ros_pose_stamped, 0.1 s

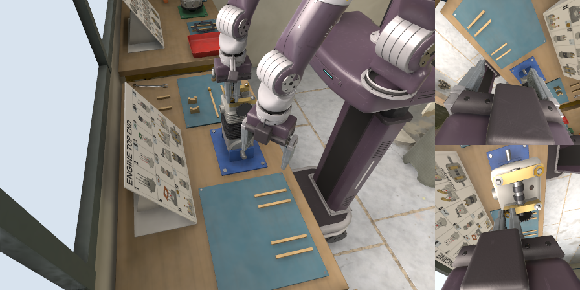R 422 32 273, 0 0 -100, -100 5 0, 12. L 398 269 282, 0 0 -100, 70 -72 0, 94. Base. Camera 587 657 787, -12 -65 -75, -98 21 -2
right_pose: {position: {x: 0.4220, y: 0.0325, z: 0.2726}, orientation: {x: 0.690, y: -0.724, z: 0.001, w: 0.002}}
right_gripper: {position: 0.0121}
left_pose: {position: {x: 0.3982, y: 0.2689, z: 0.2823}, orientation: {x: 0.927, y: 0.375, z: 0.001, w: 0.001}}
left_gripper: {position: 0.0940}
base: {forward: 0.0000, left: 0.0000, turn_left: 0.000}

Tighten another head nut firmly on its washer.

right_pose: {position: {x: 0.4221, y: 0.0324, z: 0.2717}, orientation: {x: 0.551, y: -0.834, z: 0.002, w: 0.001}}
right_gripper: {position: 0.0221}
left_pose: {position: {x: 0.3983, y: 0.2688, z: 0.2822}, orientation: {x: 0.927, y: 0.375, z: 0.002, w: 0.001}}
base: {forward: -0.0001, left: 0.0000, turn_left: 0.000}
